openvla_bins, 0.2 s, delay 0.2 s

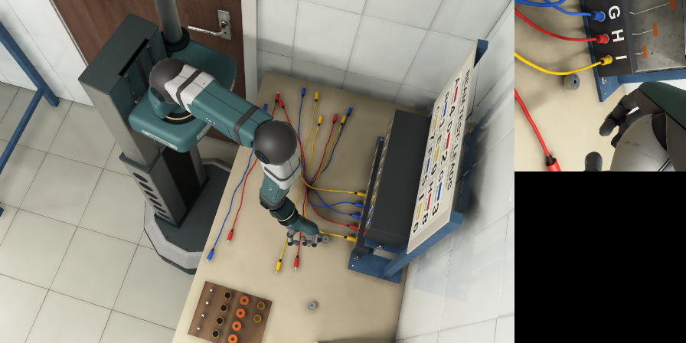R 144 238 1549, -6 81 58, 100 6 2, 13, tips 18 27 106, 18 67 108, 6 43 74. Base. Camera 2420, -1 -38 -93

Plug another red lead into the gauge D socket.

126 137 131 128 130 130 35 128 128 128 128 128 128 128 128 128 128 128 128
